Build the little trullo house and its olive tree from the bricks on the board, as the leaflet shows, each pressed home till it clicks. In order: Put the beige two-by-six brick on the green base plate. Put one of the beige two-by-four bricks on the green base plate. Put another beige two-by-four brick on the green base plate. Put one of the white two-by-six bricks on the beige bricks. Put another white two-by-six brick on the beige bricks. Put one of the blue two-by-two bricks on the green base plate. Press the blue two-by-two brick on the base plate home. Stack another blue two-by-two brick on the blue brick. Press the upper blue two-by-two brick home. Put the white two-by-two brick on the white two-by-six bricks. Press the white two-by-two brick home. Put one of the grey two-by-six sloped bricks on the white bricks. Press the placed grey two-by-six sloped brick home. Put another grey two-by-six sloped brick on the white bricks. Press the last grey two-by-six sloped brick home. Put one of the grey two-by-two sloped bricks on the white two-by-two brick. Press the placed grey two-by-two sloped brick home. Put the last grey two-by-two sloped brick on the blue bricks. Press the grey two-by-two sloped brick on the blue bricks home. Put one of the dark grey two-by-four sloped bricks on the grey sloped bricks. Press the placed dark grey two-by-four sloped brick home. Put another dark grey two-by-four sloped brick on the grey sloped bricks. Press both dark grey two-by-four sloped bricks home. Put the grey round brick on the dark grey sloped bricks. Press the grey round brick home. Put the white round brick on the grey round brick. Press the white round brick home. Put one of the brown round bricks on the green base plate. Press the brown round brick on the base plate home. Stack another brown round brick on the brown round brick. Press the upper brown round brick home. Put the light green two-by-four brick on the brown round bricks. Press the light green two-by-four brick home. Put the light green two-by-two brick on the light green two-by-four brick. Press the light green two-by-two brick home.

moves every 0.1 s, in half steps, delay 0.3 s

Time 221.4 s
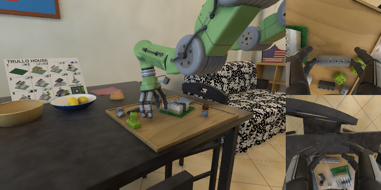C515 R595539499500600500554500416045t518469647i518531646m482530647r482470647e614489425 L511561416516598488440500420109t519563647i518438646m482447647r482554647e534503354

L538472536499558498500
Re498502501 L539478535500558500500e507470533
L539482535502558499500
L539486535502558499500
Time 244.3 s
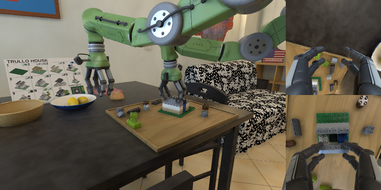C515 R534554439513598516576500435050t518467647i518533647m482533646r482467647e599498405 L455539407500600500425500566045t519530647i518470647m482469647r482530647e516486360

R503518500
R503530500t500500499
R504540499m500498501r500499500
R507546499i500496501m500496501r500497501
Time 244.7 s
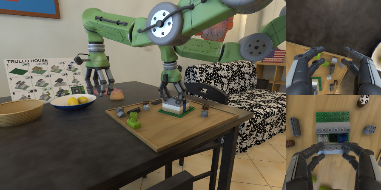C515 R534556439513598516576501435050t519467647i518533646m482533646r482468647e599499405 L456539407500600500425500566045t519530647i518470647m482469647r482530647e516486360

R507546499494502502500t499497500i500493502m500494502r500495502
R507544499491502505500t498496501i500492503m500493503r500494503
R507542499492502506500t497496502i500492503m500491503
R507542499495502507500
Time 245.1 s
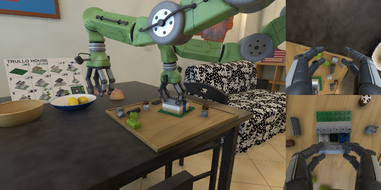C515 R533557439513598516576501435051t519468646i518535645m482535645r482469645e598499405 L456538406500600500425500566045t519530647i518470647m482469647r482530647e516485360

R506534498501500502500t499500501i500498501m500499500r500499500
R503524497507500496500m500500499r500498500
R502510499509500495500t499503500m500501498r500499499
R503496497508500494500t499503499m500501498
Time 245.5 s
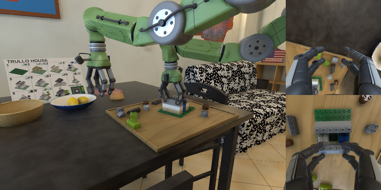C515 R534557439509599510576500435050t519467647i518533646m482533647r482468647e599499406 L456538406499600500425500566045t519530647i518470647m482469647r482530647e516486360

R503484497t499503499m500501499r500499500
R503474497t499502498m500501500r500499501
R503472497t500500499m500500502r500500501
R504480499t501498500i500501499
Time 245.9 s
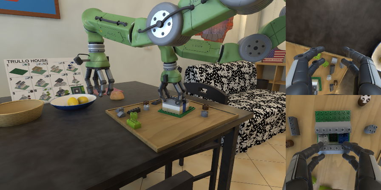C515 R534556439514598515576499435048t518468647i518532647m482533645r482467646e598498405 L455539407500600500424500566045t519530647i518470647m482469647r482530647e516486360

R503488500t501498501i500501500m500499501r500501500
hold
Rt500499501
R502498499
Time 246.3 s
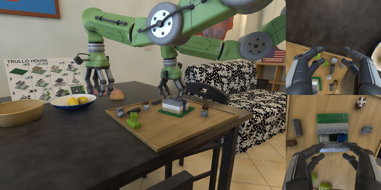C515 R534552438514598515576500435047t518469645i518532647m482534647r482466647e598497405 L456538407500600500425500566045t519530647i518470647m482469647r482530647e516486360

hold
hold
hold
hold
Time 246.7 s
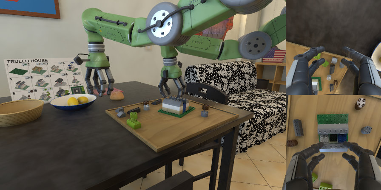C515 R534551439514598515576500435050t518467647i518533647m482533647r482467647e598497405 L455539407500600500425500566045t519530647i518470647m482469647r482530647e516486360

R500490500t500503500i500497500m500497500r500503500 L503490500
R496480501501500502500t500509500i500491500m500492500r500509500 L503480500
R483468501503500503500t500512500i500487500m500488500r500512500 L502464499
R467466504502500506500t500504499i500494499m500494499r500506499 L502454499
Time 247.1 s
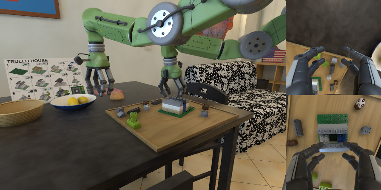C515 R534551439514598515576500435050t518467647i518533647m482533647r482467647e598497405 L456538407500600500425500566045t519530647i518470647m482469647r482530647e516486360

R441470507505498509500t500516495i500477492m500477493r500522493 L502454499
R422480509507498512500t500503500i500497500m500497500r500503500 L502460499
R410490509509498514500t500510497i500486496m500487496r500513496 L502472499
R404498512508498516500t500518493i500476489m500476489r500524489 L503480500
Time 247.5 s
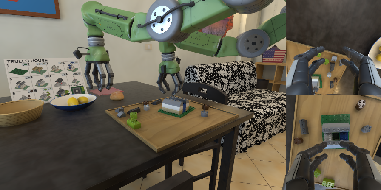C515 R528545439511598517576503435030t518477646i518523647m482523646r482477646e593494406 L455531407500600500425500566045t519530647i518470647m482469647r482530647e516482360

R404504512508498516500t500496501i500506502m500505502r500495502 L503490500
R404506512508498516500e467496504 Le502480499
R405508510508498516500e441478507 Le502484499
R408506511508500516500i500508502
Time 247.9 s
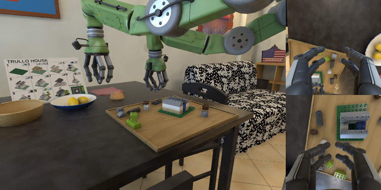C515 R508543442502597523576513436000t518492642i518504640m482506641r482494641e579492408 L455525407500600500425500566045t519530647i518470647m482469647r482530647e515479361

R417504509508498516500t500499501
R428504507507498515500
R443502506505498512500
R457498504503500510500
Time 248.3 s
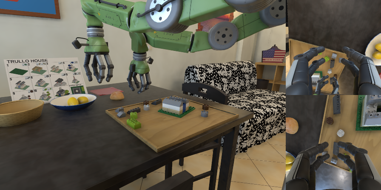C515 R488545445493596529574524438024t518480646i518519646m482519646r482480646e567486410 L455525407500600500425500566045t519530647i518470647m482469647r482530647e516477360

R471498503504500507500
R483498501
R494498499501498504500
hold
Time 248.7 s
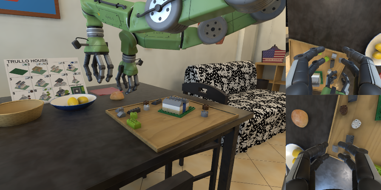C515 R476545446486594532573531439024t518480647i518520646m482520646r482480646e560482410 L455525407500600500425500566045t519530647i518470647m482469647r482530647e516477360

R503500500
hold
hold
hold
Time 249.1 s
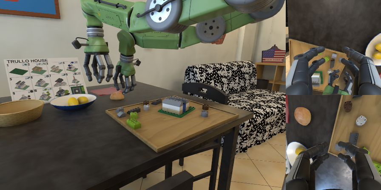C515 R474545446484593532573533440024t518480647i518520646m482520646r482480646e560482410 L455525407500600500425500566045t519530647i518470647m482469647r482530647e516477360

hold
R506498501
hold
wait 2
Re495500504 Le497500500
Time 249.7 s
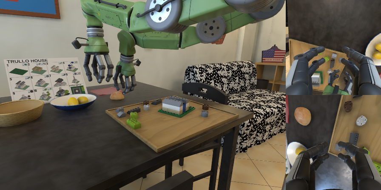C515 R474546447484593532573533440024t518480647i518520646m482520646r482480646e560482410 L455525407500600500425500566045t519530647i518470647m482469647r482530647e516477360

R503508500e496510501 L502508499e497510500
R503524500e496520501 L502524499e497526500
R504542499e496528501 L503540500e500536500
R502536499e496528501 L503536500e500534500
R503530497e497530500 L504532499e500530500
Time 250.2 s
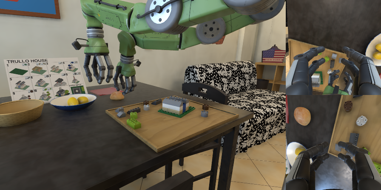C515 R474547447484593532573533440024t518480647i518520646m482520646r482480646e560483410 L455527407500600500425500566045t519530647i518470647m482469647r482530647e516478360

R504526499500500500500e498530501 L504528499e500530500
R504530499e498530501 L504528499e498532501
R503522500e497530503 L503520500e497528503
Re498520501 Le496518501
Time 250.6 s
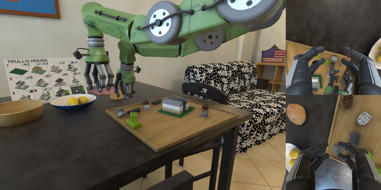C515 R474555447484593532573533440024t518480647i518520646m482520646r482480646e560489410 L455535407500600500425500566045t519530647i518470647m482469647r482530647e516485360

R503500500 L502500499
hold
hold
hold
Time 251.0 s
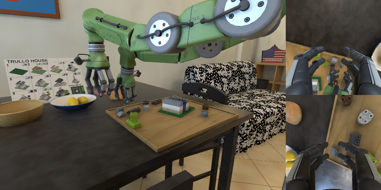C515 R474559447484593532573533440024t518480647i518520646m482520646r482480646e560495410 L455539407500600500425500566045t519530647i518470647m482469647r482530647e516490360

R502508499
R502516499500502500500
R503524500
R503526500
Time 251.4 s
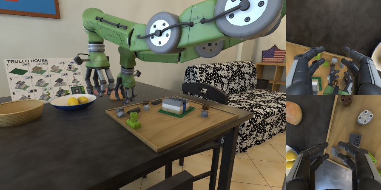C515 R474559447484593532573533440024t518480647i518520646m482520646r482480646e560495410 L455539407500600500425500566045t519530647i518470647m482469647r482530647e516490360

R503524500
R502520499
R502514499
R502508499
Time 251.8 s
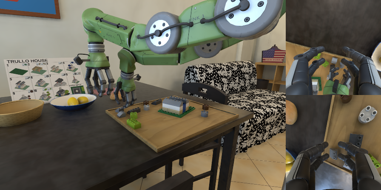C515 R474565447485593532572533439024t518480647i518520646m482520646r482480646e559495410 L455539407500600500425500566045t519530647i518470647m482469647r482530647e516490360

R504506499
hold
hold
hold
